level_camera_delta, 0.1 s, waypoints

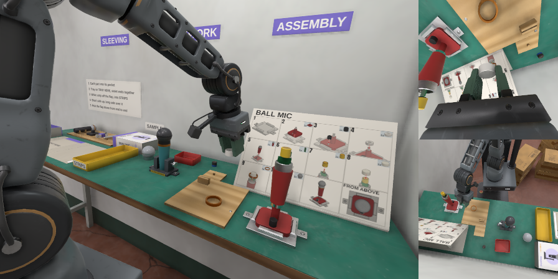R 75 149 509, 25 94 24, -68 0 73, 28. Base. Camera 319, 2 25 97, 100 -7 0

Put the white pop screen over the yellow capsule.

R555456460500517500497 B500500500
